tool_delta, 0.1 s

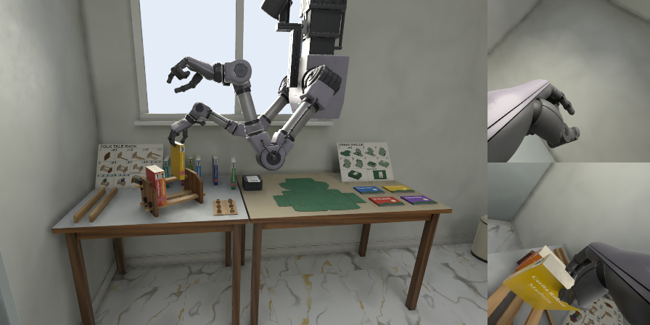R -352 304 1373, -22 96 17, -79 -7 -61, 21, tips 15 29 124, 22 65 125, 5 64 126, -12 43 56, -28 40 51. L -230 -4 893, -77 62 -16, 63 77 -7, 12, tips 15 -27 124, 22 -65 126, 5 -43 74, -11 -40 66, -27 -38 59. Base. Camera 1438, 1 28 96, 100 -2 0

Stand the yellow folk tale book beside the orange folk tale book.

R509552524496499498485t504531487i499484494m500483492r500500500l500499500 L500500500500500500501i500500501m500500500r500500499l500500499 B500500500
